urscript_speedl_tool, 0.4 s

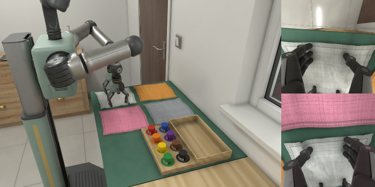R -163 704 1239, -2 100 0, -96 -2 -27, 83, tips 0 -52 144, 23 50 146, 0 49 147, -23 50 146. L -219 703 1419, -1 100 1, 96 1 26, 84, tips 0 52 145, 23 -50 147, 0 -50 147, -23 -50 147. Base. Camera 721, -1 46 89, 100 2 0

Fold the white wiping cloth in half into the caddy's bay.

speedl(in_tool([0.000, 0.014, 0.001, -0.01, 0.00, 0.03]), a=5) # right
rq_move(85) # right
set_thumb([0.000, 0.002, 0.003]) # right
set_index([0.000, 0.000, 0.003]) # right
set_middle([0.000, 0.000, 0.000]) # right
set_ring([0.000, 0.000, 0.000]) # right
speedl(in_tool([-0.001, -0.006, 0.001, 0.00, 0.00, 0.04]), a=5) # left
rq_move(84) # left
set_thumb([0.000, -0.001, -0.003]) # left
set_index([0.000, 0.000, 0.000]) # left
set_middle([0.000, 0.000, 0.000]) # left
set_ring([0.000, 0.000, 0.000]) # left
set_base([0.000, 0.000, 0.000])
